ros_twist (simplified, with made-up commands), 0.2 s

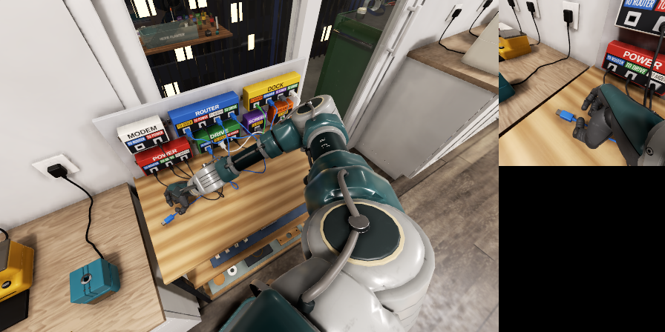R 512 -105 28, -4 50 -87, 100 8 0, 7, tips 18 31 106, 18 62 108, 6 43 74, -10 40 66, -21 39 60. Base. Head -46 52. Camera 106 -59 672, 43 -44 -79, -72 -70 0

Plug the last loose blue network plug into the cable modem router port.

twist: {linear: {x: -0.001, y: 0.016, z: -0.009}, angular: {x: 0.01, y: 0.00, z: -0.08}}
gripper: {position: 0.005}
thumb: {thumb_x: 0.000, thumb_y: 0.004, thumb_z: -0.001}
index: {index_x: 0.000, index_y: -0.006, index_z: -0.001}
middle: {middle_x: 0.000, middle_y: 0.000, middle_z: 0.000}
ring: {ring_x: 0.000, ring_y: 0.000, ring_z: 0.000}
little: {little_x: 0.000, little_y: 0.000, little_z: 0.000}
cmd_vel: {linear: {x: 0.000, y: 0.000}, angular: {z: 0.00}}
head: {pan: 0.00, tilt: 0.00}
